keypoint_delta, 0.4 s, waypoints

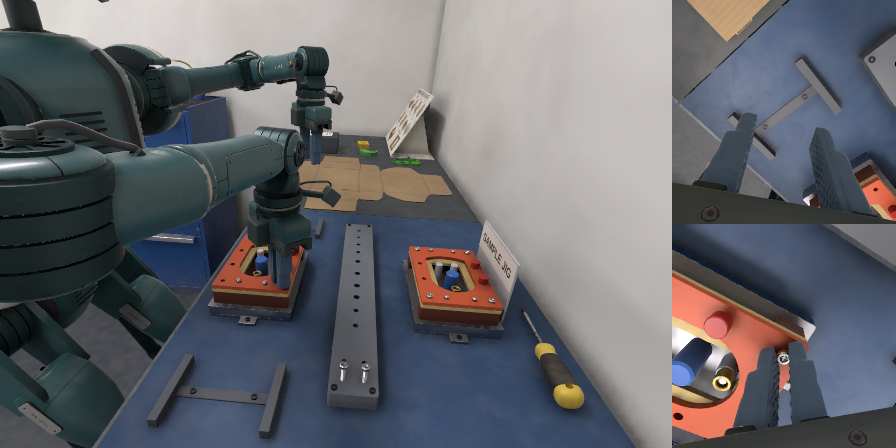R -76 330 479, 0 100 1, 61 1 -79, 10. L -53 225 841, 0 100 0, 54 0 -84, 42. Base. Camera 1202, 2 43 90, 100 -4 0

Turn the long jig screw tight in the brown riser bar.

R501500500515500495484500502 B500500500
